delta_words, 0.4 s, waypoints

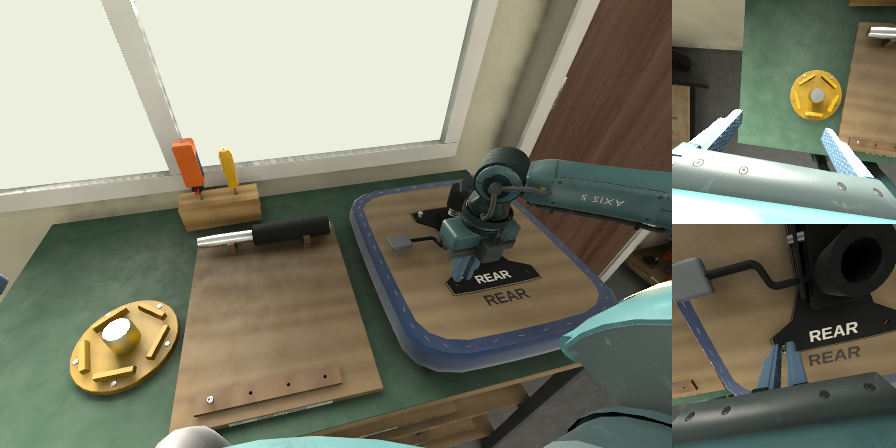R 227 444 369, 1 100 1, 97 -1 23, 10. L -440 273 213, -19 95 23, 98 17 10, 110. Base. Head -23 42. Camera 551, 0 66 75, 100 0 0

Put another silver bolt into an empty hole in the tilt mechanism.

R down 10 near 2 close 9 L cw 1 B500501500
